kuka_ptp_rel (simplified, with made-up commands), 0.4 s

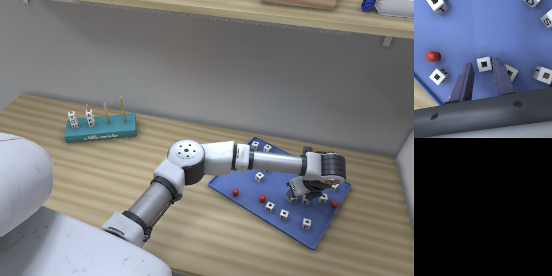R joints 2 92 92 74 108 100 -117, 789 -324 52, 30 28 -91, 68 -73 0, 29. Torso joints 570. Base. Camera 91 -289 867, 69 26 -68, 36 -93 2

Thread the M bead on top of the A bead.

PTP_REL {A1 0.09, A2 -0.90, A3 0.71, A4 -0.14, A5 0.62, A6 -0.88, A7 -0.30}
